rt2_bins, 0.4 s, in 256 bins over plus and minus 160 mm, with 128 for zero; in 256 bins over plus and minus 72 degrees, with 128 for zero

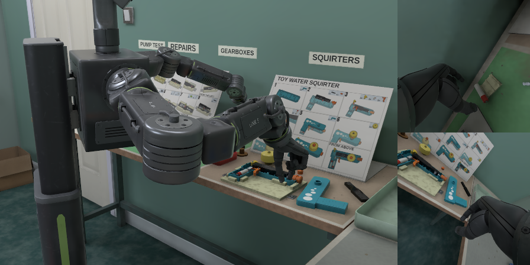R 401 -333 938, 0 0 -100, 97 25 0, 6, tips 12 26 104, 13 53 105, 6 36 62, -9 34 55, -18 33 50. L 679 414 860, -10 29 -95, -95 -32 0, 38, tips 13 -5 105, 13 -74 105, 6 -36 62, -8 -34 56, -18 -33 50. Base. Camera -129 -1103 1323, 35 89 -29, 93 -37 -1

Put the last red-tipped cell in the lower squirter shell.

0 128 128 128 128 128 128 236 128 128 128 128 128 128 128 128 128 128 128 128 128 128 128 128 126 109 129 127 126 137 128 128 128 128 128 128 128 128 128 128 128 128 128 128 128 128 128 128
